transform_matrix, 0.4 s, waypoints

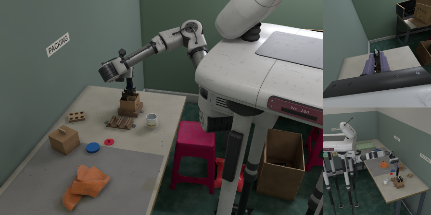R 754 -148 267, 31 -85 -42, -94 -34 1, 16. Base. Camera -57 791 915, 45 -68 -57, -84 -54 -2
matrix: 0.150 -0.940 0.307 0.754 -0.396 -0.342 -0.852 -0.148 0.906 0.006 -0.423 0.267; gripper: 0.016
base: 0.000 0.000 0.000

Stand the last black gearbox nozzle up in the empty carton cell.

matrix: 0.142 -0.939 0.312 0.757 -0.402 -0.343 -0.849 -0.152 0.905 -0.005 -0.426 0.201; gripper: 0.000
